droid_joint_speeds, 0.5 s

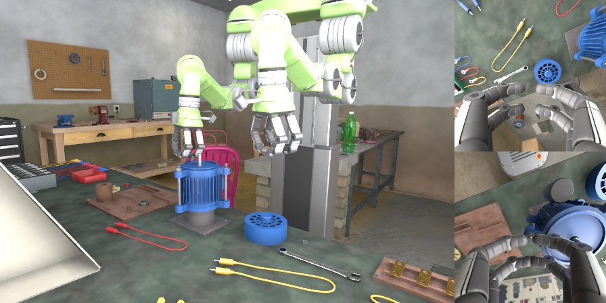R joints -18 -13 78 47 126 137 71, 508 -74 174, 8 -2 -100, 28 96 0, 6, tips 18 -11 131, 18 11 131, -18 6 129, -18 -6 129. L joints 4 -2 88 25 63 -154 126, 523 238 231, -8 3 -100, -42 -91 0, 15, tips 18 15 131, 18 -15 130, -18 -16 131, -18 16 131. Torso joints 806. Base. Camera 1076 573 356, -75 -64 -18, -65 76 1

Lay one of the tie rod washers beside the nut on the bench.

[0.01, -0.08, 0.23, -0.24, 0.29, -0.18, -1.90, 1.00, 0.000, 0.004, -0.004, 0.000, -0.005, -0.005, 0.000, -0.007, -0.005, 0.000, 0.007, -0.005, 0.00, 0.00, 0.00, 0.00, 0.00, 0.00, 0.00, 0.88, 0.000, 0.000, 0.000, 0.000, 0.000, 0.000, 0.000, 0.000, 0.000, 0.000, 0.000, 0.000, 0.000, 0.000, 0.000, 0.000]
